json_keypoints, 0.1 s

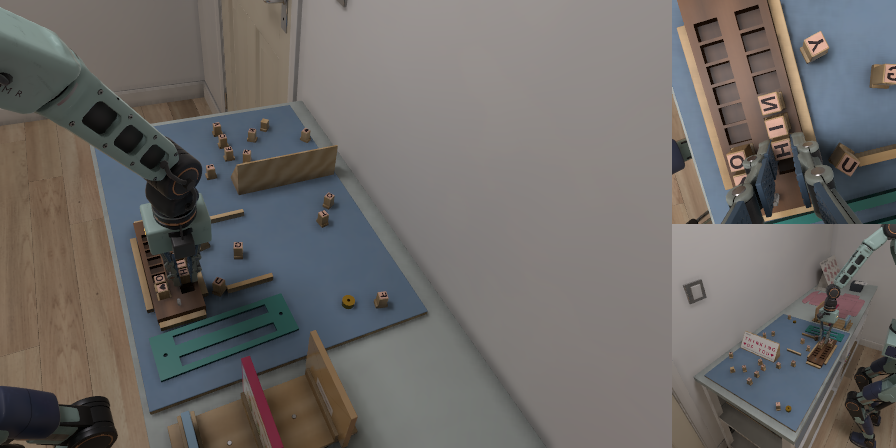R 402 149 58, -1 13 -99, 100 0 -1, 17. Base. Camera 351 -426 781, 37 59 -72, 90 -42 11
{"arm": {"points": [402.9, 133.2, 177.2, 383.5, 149.1, 58.5, 420.3, 149.1, 58.1]}, "base": [0.0, 0.0, 0.000]}

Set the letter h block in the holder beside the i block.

{"arm": {"points": [403.1, 133.0, 176.5, 378.5, 149.0, 57.8, 425.4, 148.9, 57.3]}, "base": [0.1, -0.1, 0.000]}
